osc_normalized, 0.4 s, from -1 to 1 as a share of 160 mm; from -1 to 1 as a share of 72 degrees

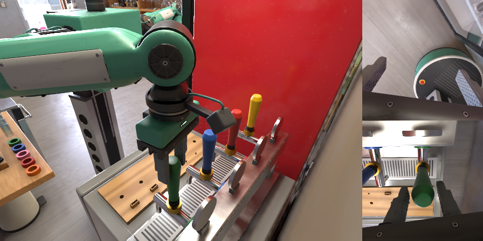R 640 -423 1155, 0 0 -100, -7 -100 0, 43. L 245 481 832, 1 -1 -100, 48 -88 1, 110. Base. Camera 780 -648 1431, -39 74 -55, 88 47 -1

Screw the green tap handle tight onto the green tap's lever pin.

[0.002, 0.004, -0.003, 0.000, 0.001, 0.004, 0.94, 0.000, 0.000, 0.000, 0.000, 0.000, 0.000, -1.00, 0.000, 0.000, 0.000]
